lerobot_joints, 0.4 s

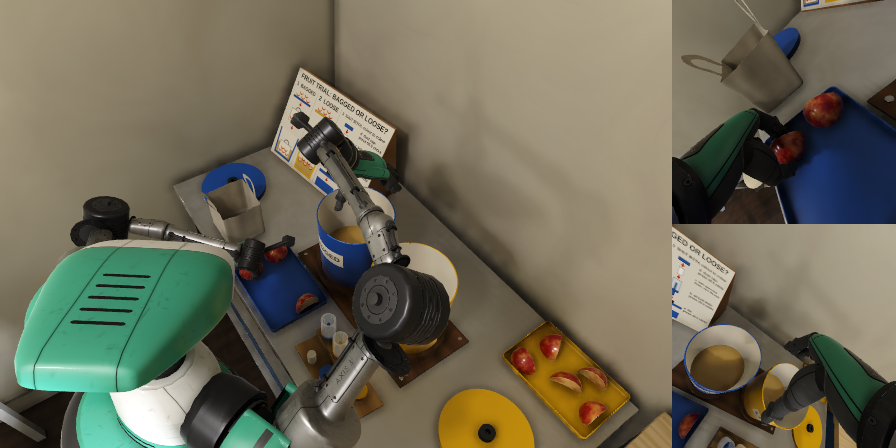R joints 148 17 -116 86 101 -81 81, 542 -41 1175, -1 -1 -100, 93 -36 0, 96, tips 15 -12 123, 21 106 124, 4 106 125, -13 107 122, -28 104 102. L joints 74 53 -91 117 40 -103 129, 441 237 801, -1 -1 -100, -46 -89 1, 31, tips 15 -23 124, 24 -70 125, 6 -69 125, -10 -40 62, -21 -39 56. Torso joints 236. Base. Camera -71 -400 1898, 54 37 -76, 57 -82 0
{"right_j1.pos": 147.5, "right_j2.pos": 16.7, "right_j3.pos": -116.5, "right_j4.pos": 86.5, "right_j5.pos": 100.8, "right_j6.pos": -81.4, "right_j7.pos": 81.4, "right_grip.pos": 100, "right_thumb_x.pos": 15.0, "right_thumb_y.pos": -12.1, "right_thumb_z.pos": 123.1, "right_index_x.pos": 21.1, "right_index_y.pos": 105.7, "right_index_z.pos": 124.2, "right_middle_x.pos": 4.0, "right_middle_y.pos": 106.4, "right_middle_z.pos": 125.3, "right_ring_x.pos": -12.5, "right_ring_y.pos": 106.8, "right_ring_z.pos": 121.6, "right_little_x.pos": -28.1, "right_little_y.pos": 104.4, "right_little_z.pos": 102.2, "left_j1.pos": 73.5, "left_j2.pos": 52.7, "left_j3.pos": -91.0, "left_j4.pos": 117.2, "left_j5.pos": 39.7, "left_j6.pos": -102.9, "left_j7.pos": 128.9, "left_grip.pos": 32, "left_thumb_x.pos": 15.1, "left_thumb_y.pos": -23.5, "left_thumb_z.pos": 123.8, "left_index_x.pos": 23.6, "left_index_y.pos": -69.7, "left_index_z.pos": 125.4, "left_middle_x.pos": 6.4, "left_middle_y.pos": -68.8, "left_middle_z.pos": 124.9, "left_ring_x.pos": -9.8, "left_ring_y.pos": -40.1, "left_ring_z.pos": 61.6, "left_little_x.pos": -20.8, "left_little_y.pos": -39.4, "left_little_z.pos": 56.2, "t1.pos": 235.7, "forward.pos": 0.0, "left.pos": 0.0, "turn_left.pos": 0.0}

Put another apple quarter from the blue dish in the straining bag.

{"right_j1.pos": 147.5, "right_j2.pos": 16.7, "right_j3.pos": -116.5, "right_j4.pos": 86.5, "right_j5.pos": 100.8, "right_j6.pos": -81.4, "right_j7.pos": 81.4, "right_grip.pos": 100, "right_thumb_x.pos": 14.9, "right_thumb_y.pos": -12.0, "right_thumb_z.pos": 123.1, "right_index_x.pos": 21.1, "right_index_y.pos": 105.6, "right_index_z.pos": 124.2, "right_middle_x.pos": 3.9, "right_middle_y.pos": 106.3, "right_middle_z.pos": 125.3, "right_ring_x.pos": -12.6, "right_ring_y.pos": 106.7, "right_ring_z.pos": 121.6, "right_little_x.pos": -28.2, "right_little_y.pos": 104.3, "right_little_z.pos": 102.2, "left_j1.pos": 74.5, "left_j2.pos": 53.3, "left_j3.pos": -89.9, "left_j4.pos": 118.5, "left_j5.pos": 40.9, "left_j6.pos": -104.3, "left_j7.pos": 128.3, "left_grip.pos": 17, "left_thumb_x.pos": 16.1, "left_thumb_y.pos": -39.9, "left_thumb_z.pos": 120.7, "left_index_x.pos": 22.6, "left_index_y.pos": -60.2, "left_index_z.pos": 123.3, "left_middle_x.pos": 6.1, "left_middle_y.pos": -60.2, "left_middle_z.pos": 121.9, "left_ring_x.pos": -9.8, "left_ring_y.pos": -40.1, "left_ring_z.pos": 58.6, "left_little_x.pos": -20.6, "left_little_y.pos": -39.5, "left_little_z.pos": 53.2, "t1.pos": 235.7, "forward.pos": 0.2, "left.pos": -0.1, "turn_left.pos": 0.0}
